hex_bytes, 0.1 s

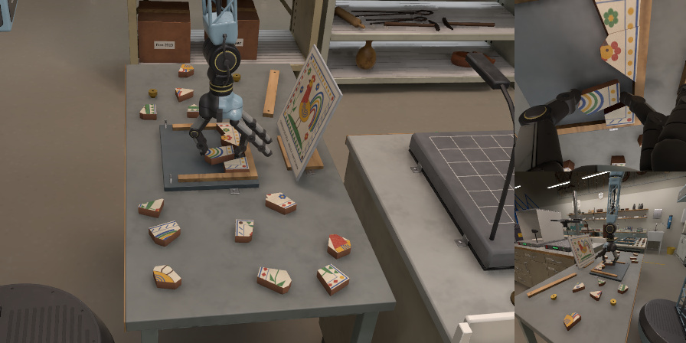R -29 963 1448, 3 100 0, 100 -3 -2, 66, tips 0 -45 176, 30 126 155, 0 44 179, -30 126 155. Base. Camera 1013, 4 58 81, 100 -7 0

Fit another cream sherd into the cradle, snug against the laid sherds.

7FD7FD81D800800800AAB800800800800800800800800800800800800800800800
